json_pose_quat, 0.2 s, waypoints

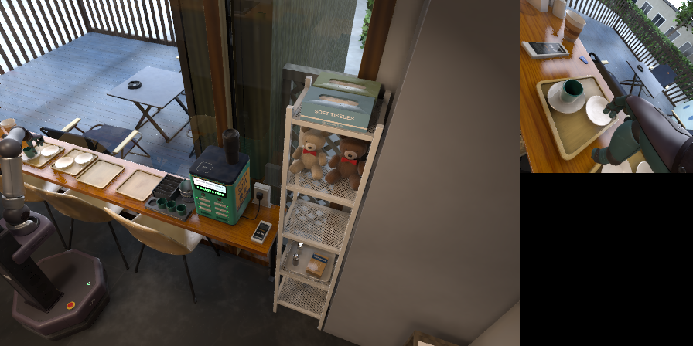R 512 347 118, 0 0 -100, 85 52 0, 66, tips 14 6 124, 24 87 125, 6 88 125, -10 40 66, -22 39 60. Base. Camera -526 -1589 1474, 68 27 -68, 37 -93 0
{"arm": {"position": [0.512, 0.347, 0.118], "rotation": [0.001, 0.488, 0.873, -0.002], "gripper": 0.066, "thumb": [0.014, 0.006, 0.124], "index": [0.024, 0.087, 0.125], "middle": [0.006, 0.088, 0.125], "ring": [-0.010, 0.040, 0.066], "little": [-0.022, 0.039, 0.060]}, "base": [0.000, 0.000, 0.000]}

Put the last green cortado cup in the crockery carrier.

{"arm": {"position": [0.516, 0.437, 0.118], "rotation": [-0.003, 0.441, 0.898, 0.000], "gripper": 0.067, "thumb": [0.015, 0.006, 0.124], "little": [-0.021, 0.039, 0.060]}}
